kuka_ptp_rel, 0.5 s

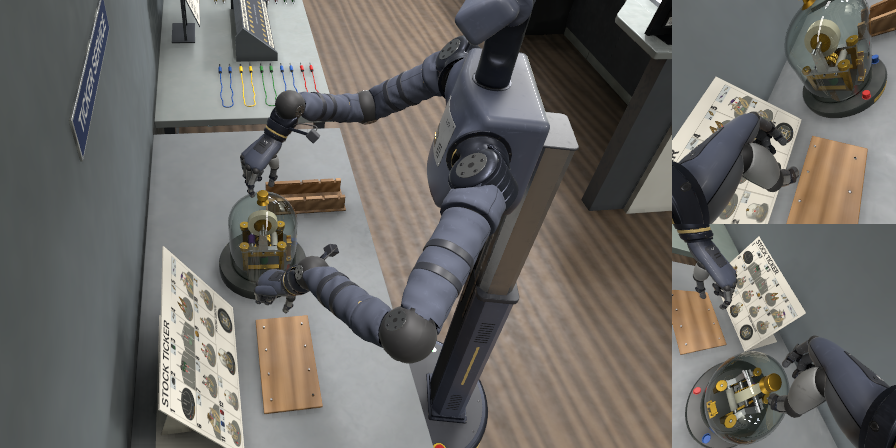R joints 40 23 -43 103 47 -78 0, 533 -37 302, 1 1 -100, 64 77 1, 30, tips 15 16 125, 15 78 125, 6 44 74, -10 40 66, -21 39 59. L joints 52 63 -89 113 33 -36 42, 458 223 173, 0 0 -100, -86 50 0, 23, tips 15 -20 124, 15 -73 126, 6 -44 74, -10 -40 66, -22 -39 59. Torso joints 921. Base. Camera 346 1100 1311, -1 -72 -70, -99 -7 8

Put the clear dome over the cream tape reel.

R: PTP_REL {A1 -5.10, A2 10.26, A3 5.55, A4 16.00, A5 5.18, A6 -4.74, A7 3.87}
L: PTP_REL {A1 0.03, A2 0.01, A3 -0.03, A4 -0.08, A5 0.10, A6 0.10, A7 -0.08}
